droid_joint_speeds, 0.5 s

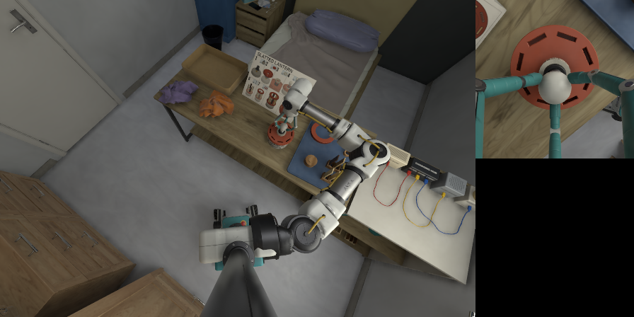R joints 96 58 -92 103 92 -91 -107, 590 -329 943, 0 0 -100, -89 45 0, 37, tips 0 -25 199, 22 13 199, -22 13 198. Torso joints 333. Base. Camera 76 -14 1832, 36 -3 -93, -10 -100 0

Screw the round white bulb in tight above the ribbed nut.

[0.00, 0.00, 0.01, 0.02, -0.01, -0.01, 1.99, 0.87, 0.000, 0.012, -0.006, -0.015, -0.008, -0.009, 0.014, -0.008, -0.009, -0.001, 0.000, 0.000, 0.000]
